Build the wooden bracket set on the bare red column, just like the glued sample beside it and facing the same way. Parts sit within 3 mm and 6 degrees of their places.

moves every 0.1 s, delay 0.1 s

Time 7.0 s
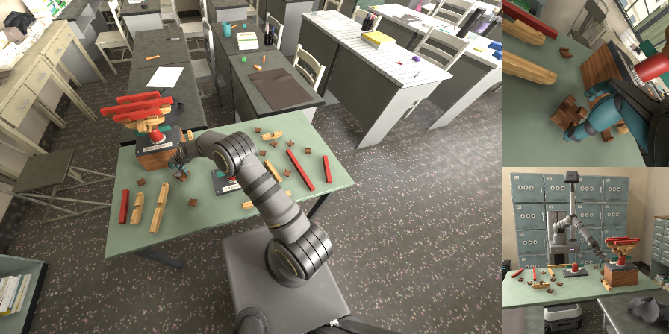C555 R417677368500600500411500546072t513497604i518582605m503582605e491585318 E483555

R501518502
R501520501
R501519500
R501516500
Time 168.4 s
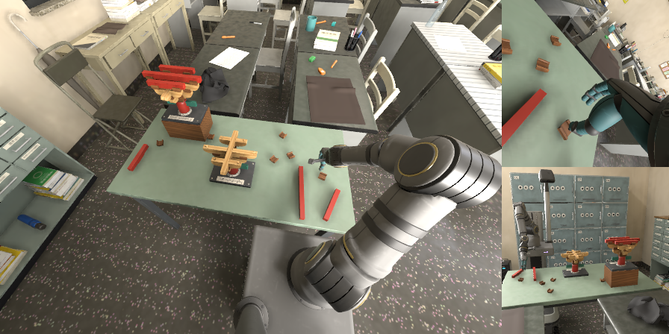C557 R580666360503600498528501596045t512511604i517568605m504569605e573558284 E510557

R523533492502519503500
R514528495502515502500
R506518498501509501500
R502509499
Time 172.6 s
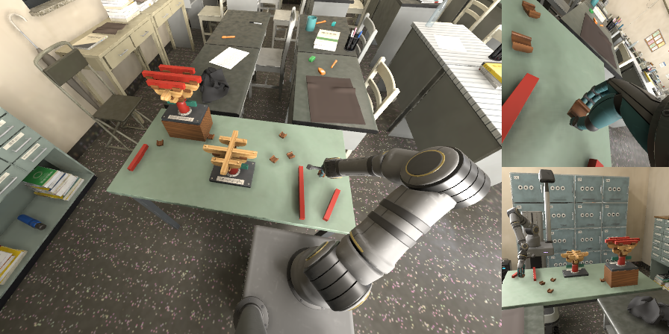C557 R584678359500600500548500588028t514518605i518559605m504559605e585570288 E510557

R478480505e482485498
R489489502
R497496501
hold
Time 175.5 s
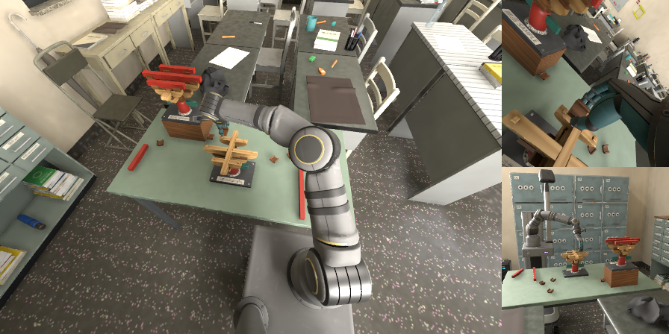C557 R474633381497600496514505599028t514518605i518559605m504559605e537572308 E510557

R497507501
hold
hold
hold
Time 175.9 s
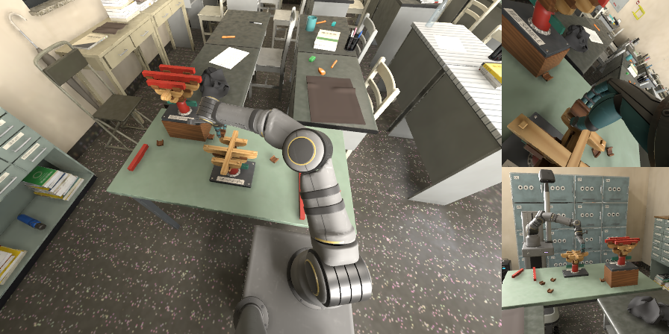C557 R471638381497600496515504599028t514518605i518559605m504559605e533577309 E510557

hold
R501499500
R501501501
R501505501
R501508501
R501508500
R501507500
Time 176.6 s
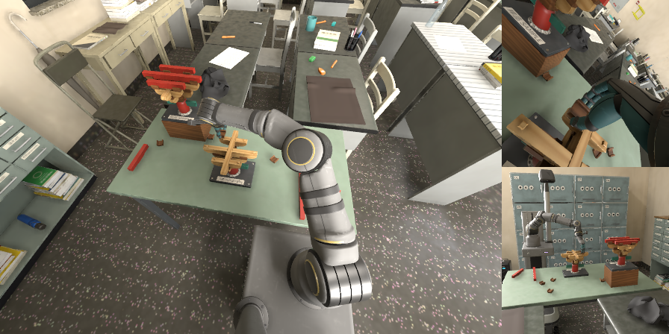C557 R472637382497600496514504599028t514518605i518559605m504559605e534575310 E510557

R501506500
R501505500
hold
hold
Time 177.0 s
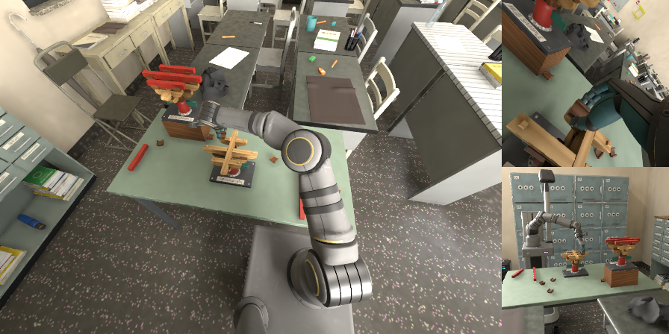C557 R471642381497600496515504599028t514518605i518559605m504559605e533578309 E510557

hold
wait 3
R502499500
hold
hold
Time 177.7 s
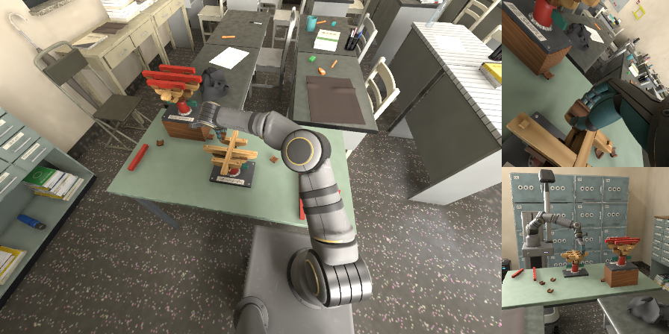C557 R472640382497600496514504599028t514518605i518559605m504559605e533576310 E510557

hold
Rt498492500i500507500m500507500
Rt497483498i500516499m500515499
Rt498483498i499517499m500515499
Rt499491499i500510500m500509500
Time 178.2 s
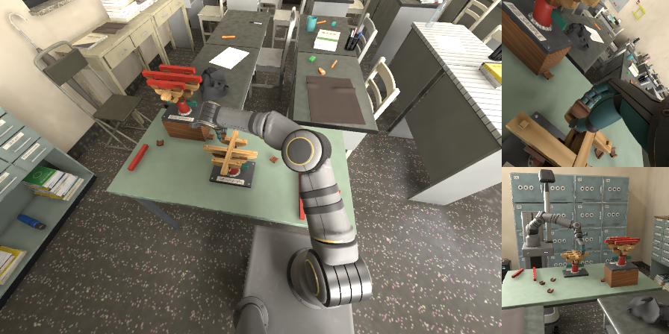C557 R472640382497600496514504599041t513511605i518565605m504565605e534576310 E510557

Rt500502500i500500501m500501500
Rt500506501i501495501m500497501
Rt500506500
Rt500504500i500497500
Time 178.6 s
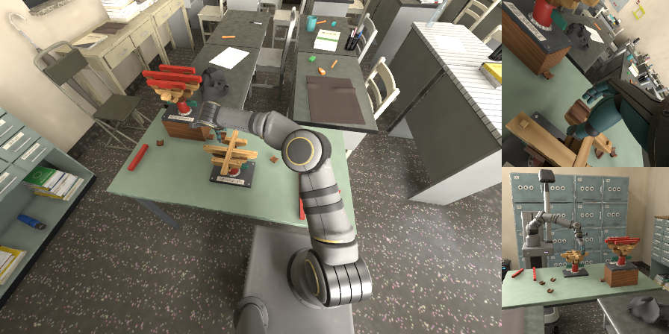C557 R472640382497600496514504599054t512505604i518573606m504572605e534576310 E510557

Rm500499500
hold
Rt500501500
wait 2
R501491500t501500500m500499500
R501481500
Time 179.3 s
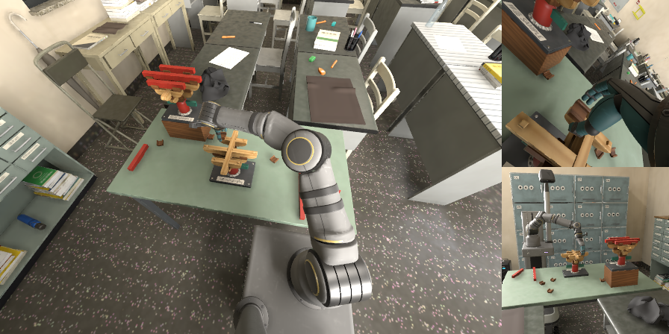C557 R472640382497600496514504599048t512510604i518570606m504570605e534576310 E510557

R501469500
R501463500
R501465500
R501470500
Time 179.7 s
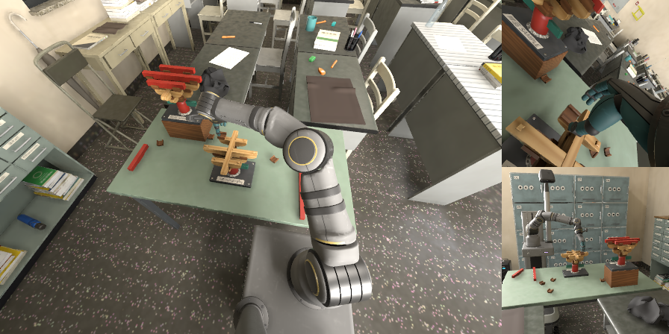C557 R472631382497600496514504599048t513510604i518570606m504570605e534574309 E510557

R501481499
hold
hold
hold
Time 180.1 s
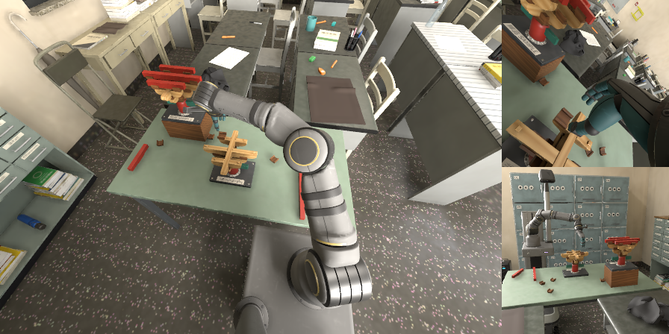C557 R471627381497600496515504599048t513510604i518570606m504570605e533574307 E510557

hold
R502499502
R504497508503500500500
R508493519508501501500
R513487532515501501500e506501502
R519479546522501502500e508502503
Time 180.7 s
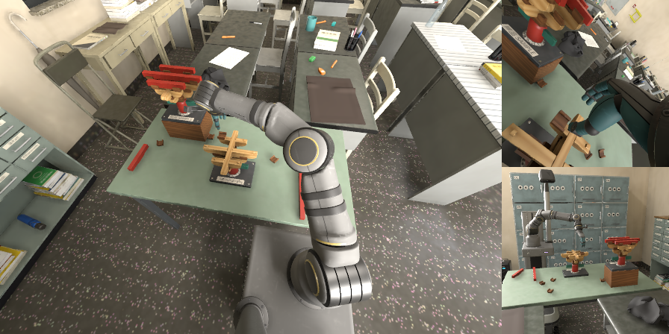C557 R472624384497600499514501599048t513510604i518570606m504570605e534572308 E510557

R524471557528499501500e511503504
R528463563533497501500e513502504
R531456565536493499500e515501504
R532451562538489497500e517501504
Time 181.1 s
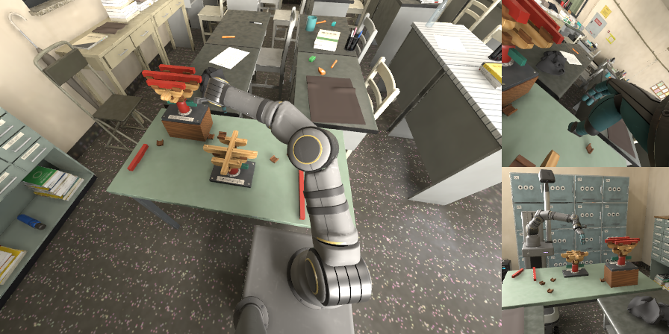C557 R478617400495597523515478596047t513510604i518570606m504569605e537573309 E510557

R531450556537484493500e518502503
R528455546534479488500
R526466535528475483500
R527482525521473478500e522503503
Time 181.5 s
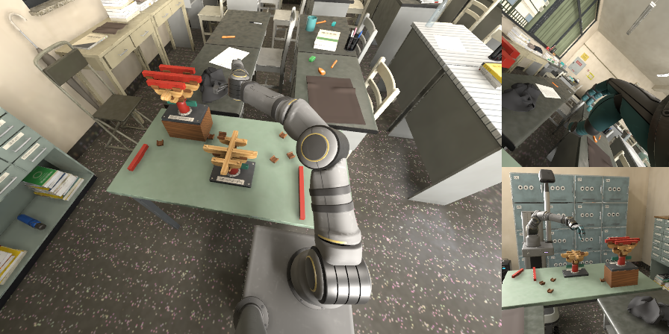C557 R489600423493577564498436577047t513510604i518570606m504569605e541576309 E510557

R530500516512473474500e522503502
R536518509503475470500e522504502
R545534503495479467500e522504501
R556545498488484466500e521504501
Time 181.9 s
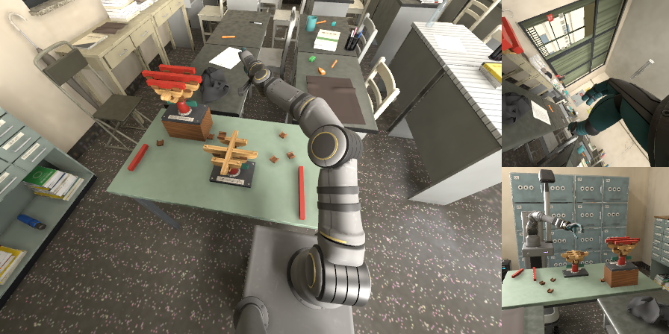C557 R498597430491566575458430557047t513510604i518570606m504569605e548577310 E510557

R566550494484490466500e519503500
R573550491481495467500e517503499
R575545489481500470500e515502499
R572537487482503474500e512501499
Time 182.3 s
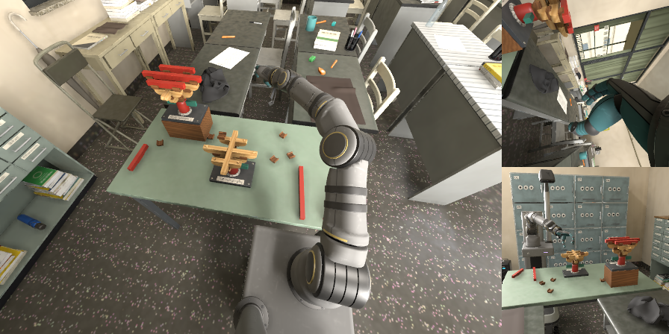C557 R518613429509577564427461556047t513510604i518570606m504569605e555578310 E510557

R564529487485505478500e510501499
R551520489488505483500e507501499
R536512492492504488500
R520506495
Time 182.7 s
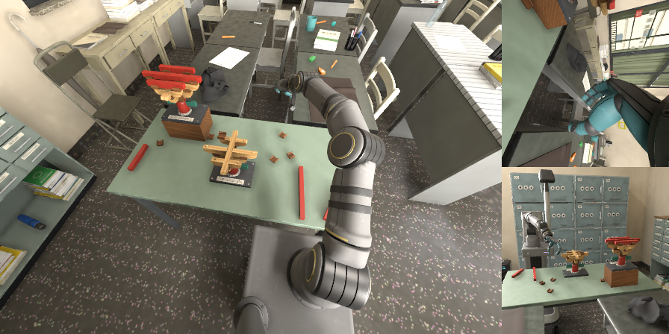C557 R541625424533581548423493564047t513510604i518570606m504569605e559578310 E510557

R508502498498501497500
hold
hold
hold
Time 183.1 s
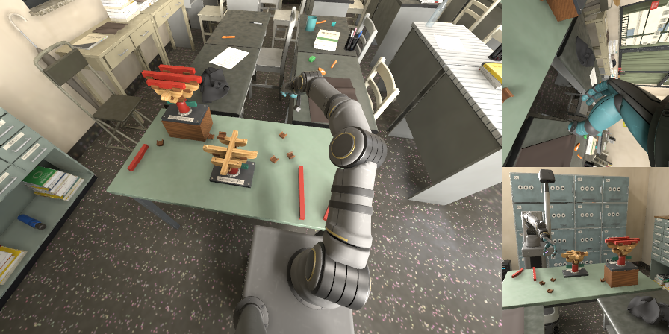C557 R546627423538581545424500565047t513510604i518570606m504569605e559578310 E510557

hold
R501509500
R501520500
R501537501
R501549501
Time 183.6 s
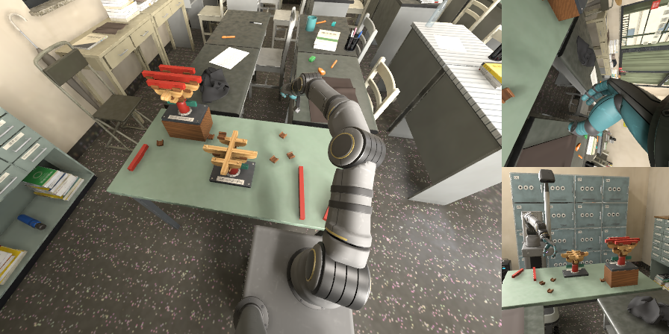C557 R546629423538581544424500565047t513510604i518570606m504569605e560579310 E510557

R500559501
R500564501
R500567499
R501567498
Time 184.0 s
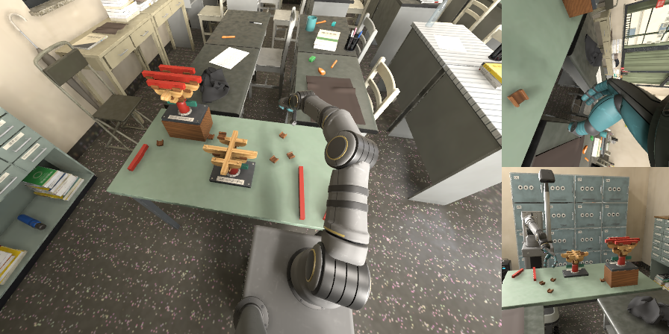C557 R546647424538581544424500565047t513510604i518570606m504569605e560586313 E510557

R500564497
R500559498
R500547498
R501535499
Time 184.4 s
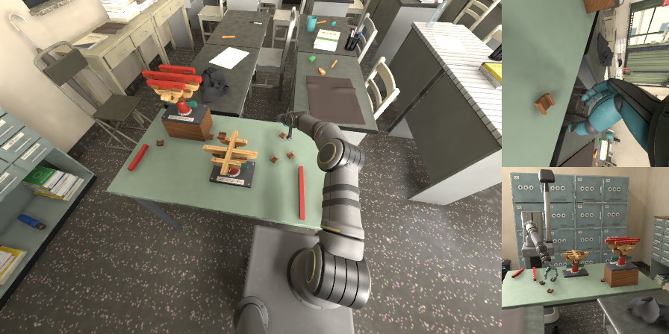C557 R546669423538581544424500565047t513510604i518570606m504569605e559597317 E510557

R501520499
hold
hold
hold
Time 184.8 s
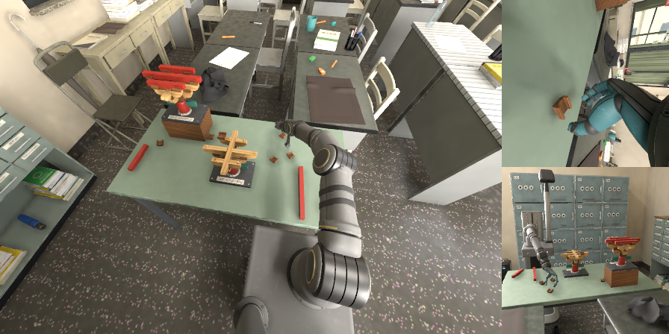C557 R546679423538581544424500565047t513510604i518570606m504569605e559603318 E510557

hold
R501505500
R501512500
R500517500
R500519500
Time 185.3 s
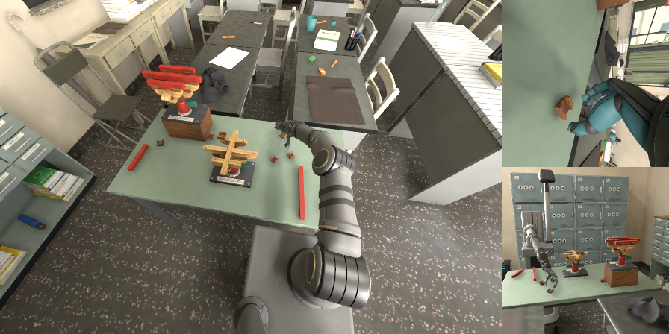C557 R546680423538581544424500565047t513510604i518570606m504569605e559604318 E510557

R500517500
R501515499
R500509499
hold
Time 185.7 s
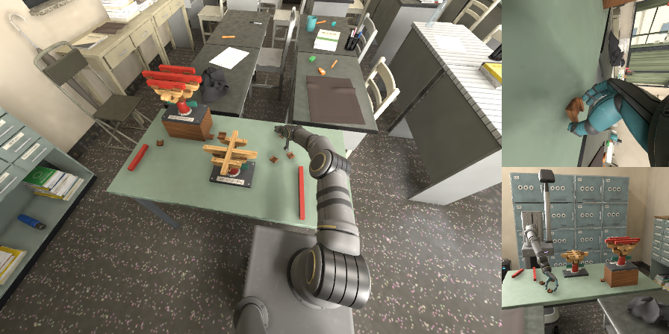C557 R546687423538581544424500565047t513510604i518570606m504569605e558610318 E510557

hold
R501500500
hold
hold
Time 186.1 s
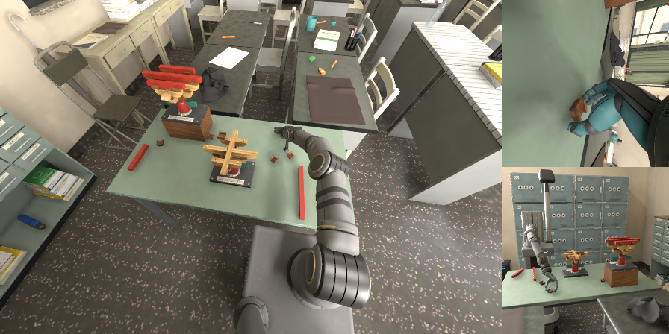C557 R546688423538581544424500565047t513510604i518570606m504569605e558611318 E510557

hold
Rt502511500i500490500m500491500
hold
Rt501509500
Rm500497500
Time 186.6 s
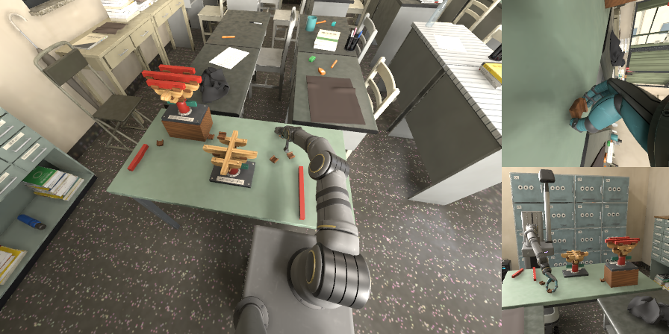C557 R546688423538581544424500565031t514518604i518562606m504562605e558611318 E510557

Rt500504500
Rt500505500i500497499m500497499
Rt501507500i500496499m500496499
Rt501508499i501495498m500495499
Rt501510498
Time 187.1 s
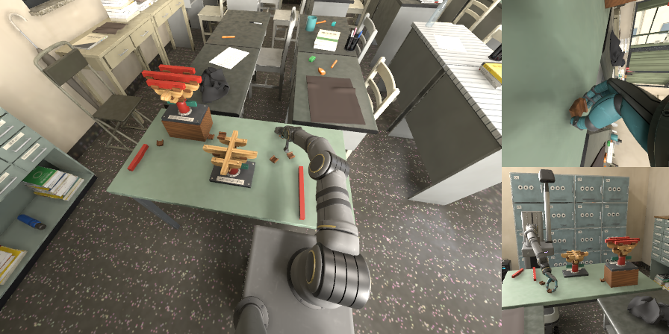C557 R546688423538581544424500565029t514519605i518560605m504560605e558611318 E510557

Rt500511497
hold
hold
hold
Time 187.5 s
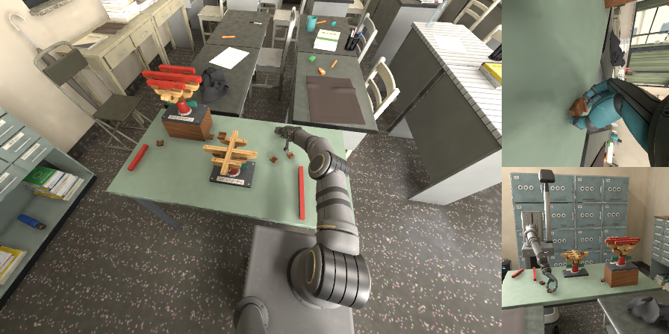C557 R546688423539581544424500565028t514520605i519560605m504560606e558611318 E510557

hold
R500493500
R500485499
R499475495
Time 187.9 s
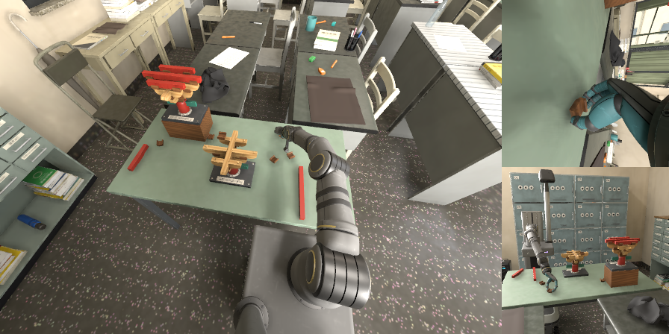C557 R546687423538581544424500565028t514520605i519560605m504560606e558610318 E510557

R497468489
R494466484
R493469481
R495479486
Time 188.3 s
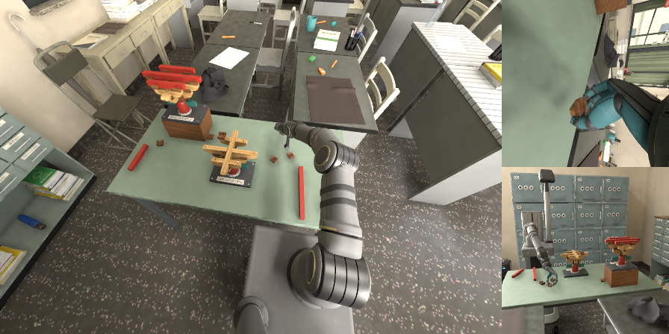C557 R544677420538581545424500565028t514520605i519560605m504560606e558598317 E510557

R498489492
hold
hold
hold
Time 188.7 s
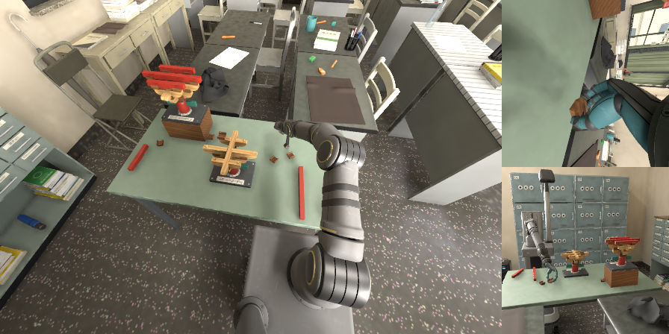C557 R544673417538581544424500565028t514520605i519560605m504560606e557591316 E510557

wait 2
R495489490500503500500
R488477480500508499500
R481464468500513499500
R478458462501518499500
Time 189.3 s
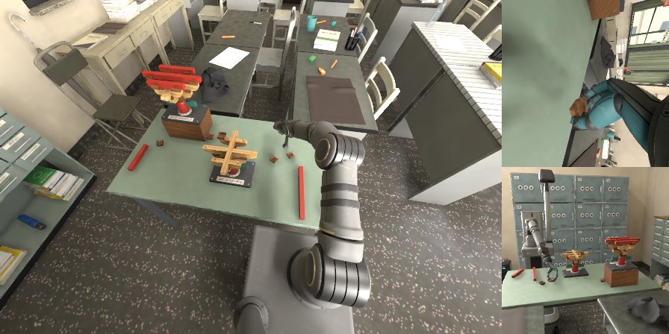C557 R542671414540581543426501567028t514520605i519560605m504560606e553586314 E510557

R476455458501521499500
R474454457501523498500
R471455455501523498500
R468457455501523498500
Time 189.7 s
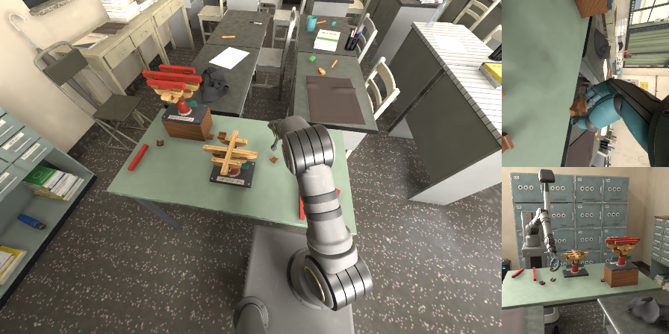C557 R535659402548580536439501579028t514520605i519560605m504560606e527570302 E510557

R466460454501523499500
R464463454501522498500
R462467453501522498500
R460470452501522498500
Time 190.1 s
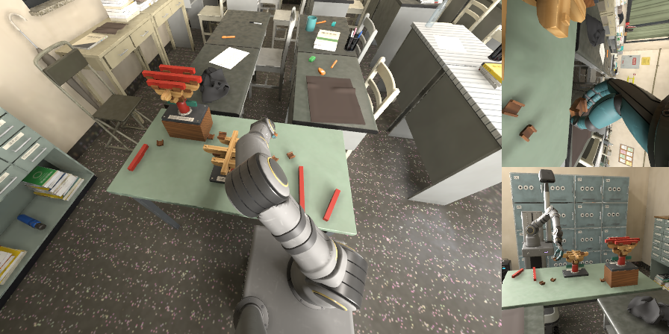C557 R524642386557579521464501593028t514520605i519561605m504560606e504568282 E510557

R458474452500522498500
R457478452500522498500
R455484452499522498500
R454490453499521499500
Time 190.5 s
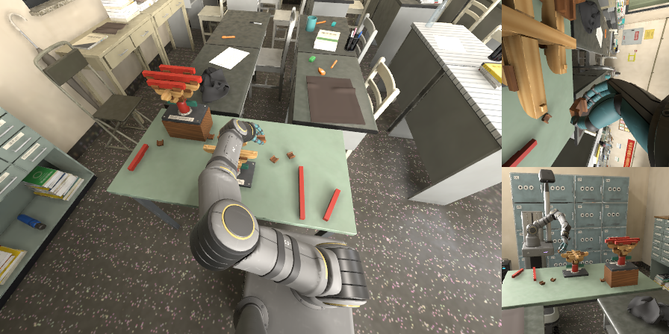C557 R513634371561578509485501599028t514520605i519561605m504560606e493574265 E510557

R454499457499520499500
R457506462499517499500
R468514473499512499500
R479517483
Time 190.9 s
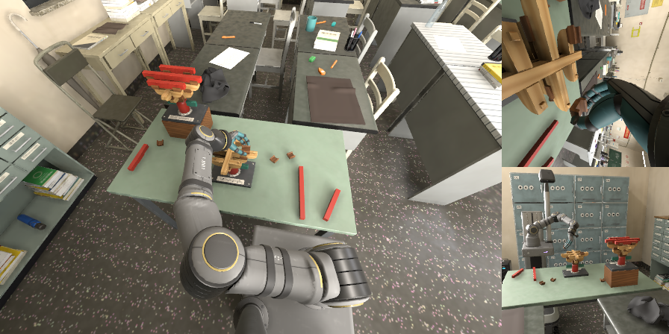C557 R497631355562578494508502600028t514520605i519561605m504560606e488581257 E510557

R490514492
hold
hold
hold
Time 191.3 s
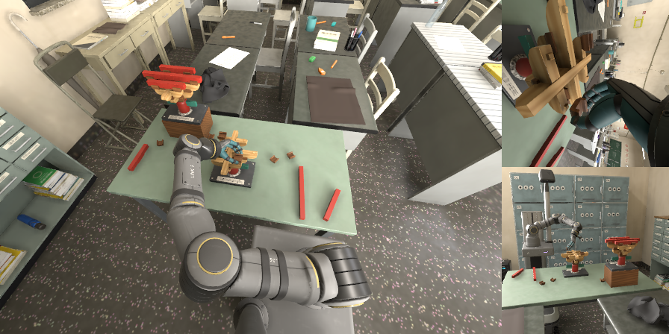C557 R490636349562578488516502599028t514520605i519561605m504560606e487585256 E510557

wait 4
R502500502
hold
hold
R501499500
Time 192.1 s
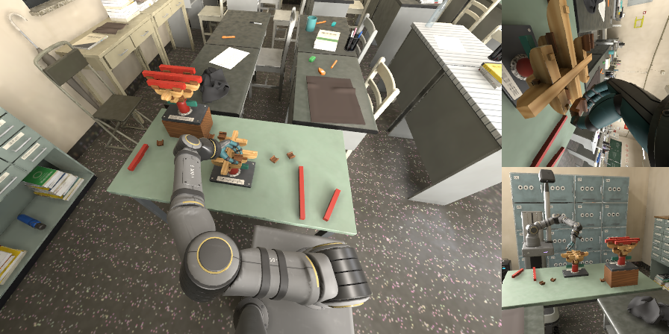C557 R490637349562578488516502599028t514520605i519561605m504560606e487585256 E510557

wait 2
R501503500
R501507500
R501509500
R501508500
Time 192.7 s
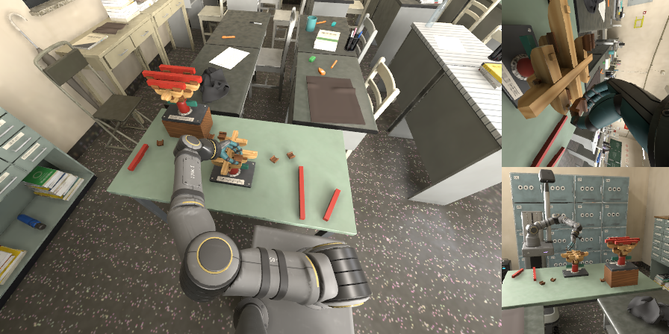C557 R490637349562578488516502599028t514520605i519561605m504560606e487585256 E510557

R501507501
R501506501
R501504501
R501502500
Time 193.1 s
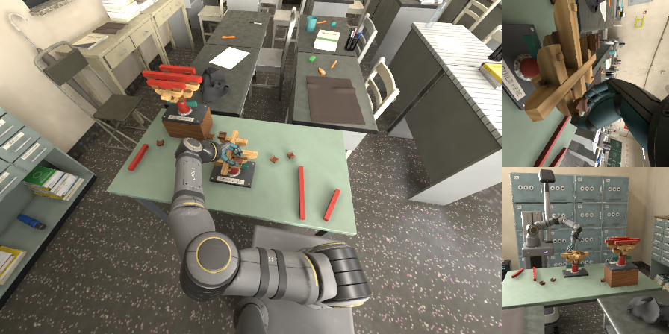C557 R490640349562577488516502599028t514520605i519561605m504560606e486587257 E510557

hold
hold
hold
Rt497487500i500512500m500512500
Rt497483499i500517499m500515499
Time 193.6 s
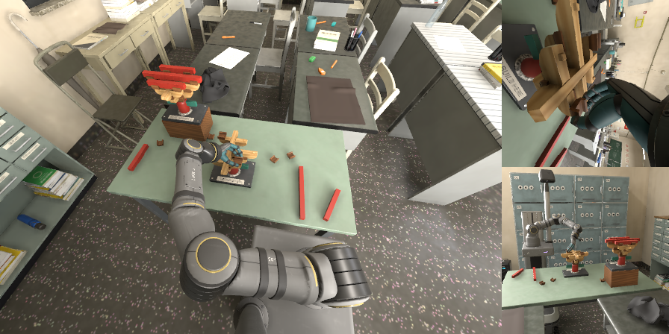C557 R490641349562578488516502599028t514520605i519561605m504560606e486587256 E510557

Rt497482499i500517499m500515499
Rt498491499i500506500m500505500
Rt499501500i499496501m500498500
Rt500506500i499493501m500495500
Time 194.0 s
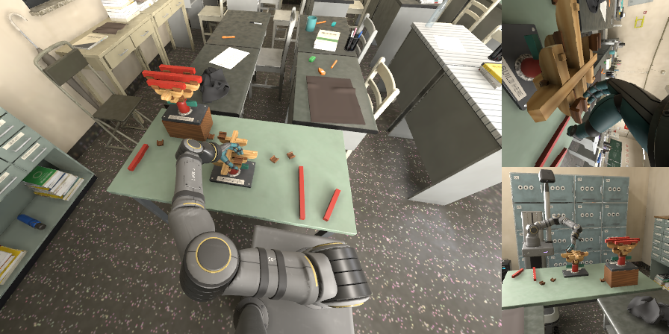C557 R490641349562578488516502599060t511504604i519577604m503575605e486587256 E510557

Rm500496500
hold
Ri500499500
Rm500499500
hold
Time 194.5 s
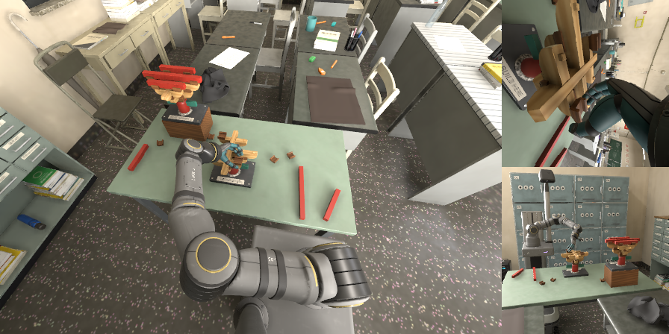C557 R490641349562578488516502599048t511509604i518570605m504570605e486587256 E510557

hold
R501490501t502500500i500499500
R503480503500498502500e503492497
R510471510501493505500
R520470519501488508500
R531477529501484511500
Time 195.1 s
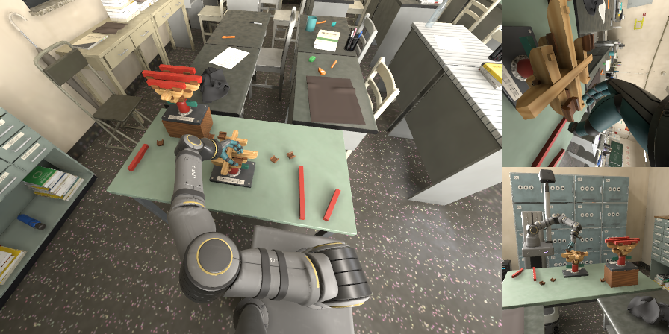C557 R491636350561579490513502599048t513510604i518570605m504570605e487584256 E510557

R539487536501482513500
R544500539500480514500
R546510539499480514500
R546520536499480514500
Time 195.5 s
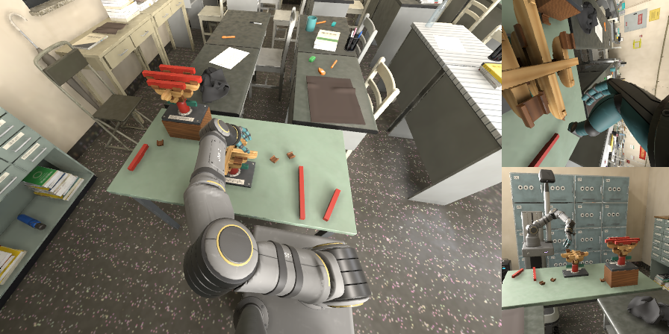C557 R501630361550587501493503600048t513509604i518570605m504570605e495571260 E510557

R544526533498480515500
R539528528498481514500
R534527523498483512500e564479547
R529526520498485511500e562489543
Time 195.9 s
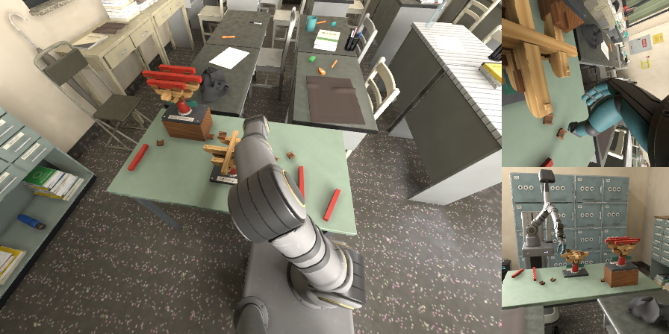C557 R515639373535594507470503595048t513509604i518570605m504570605e512557276 E510557

R526529517498485510500e562498542
R525532516497485511500e565505542
R525537514496484511500
R524544513494482512500
